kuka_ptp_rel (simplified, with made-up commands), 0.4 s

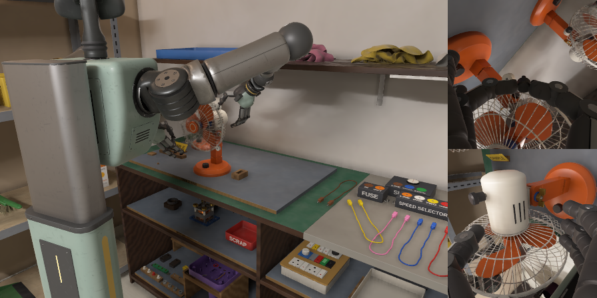R joints -55 130 47 101 -22 34 -100, 605 -142 1061, 17 70 -69, -12 -68 -72, 93, tips 0 -56 144, 23 54 146, 0 54 147, -23 54 146. L joints 106 29 -134 136 -32 -78 11, 526 88 952, 88 -19 -43, 47 48 74, 10, tips 0 16 128, 23 -78 145, 0 -12 130, -23 -78 145. Torso joints 711. Base. Camera -673 -732 1369, 85 41 -31, 43 -90 -2

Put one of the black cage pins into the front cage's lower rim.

R: PTP_REL {A1 -2.79, A2 2.25, A3 -0.82, A4 -1.66, A5 8.84, A6 -0.38, A7 4.84}
R: GRIP(92.2)
L: PTP_REL {A1 -6.75, A2 -17.03, A3 -8.20, A4 -8.42, A5 -5.82, A6 -22.53, A7 26.02}
L: GRIP(0.0)
SET_torso({t1 -3.0})
